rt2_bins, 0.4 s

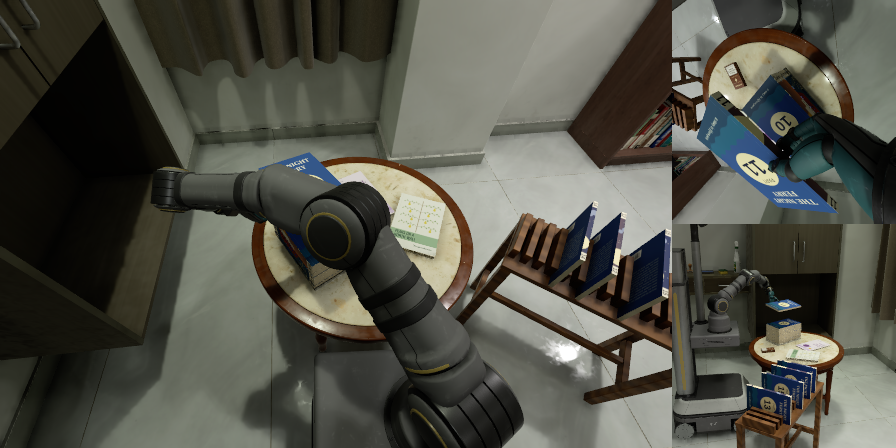R 460 242 730, 51 -86 -7, -4 6 -100, 6, tips 12 29 104, 19 46 106, 5 47 105. Base. Camera 13 158 1232, 60 -3 -80, -5 -100 0

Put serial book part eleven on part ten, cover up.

0 128 128 128 128 128 128 255 128 128 128 128 128 128 128 128 128 126 136 133
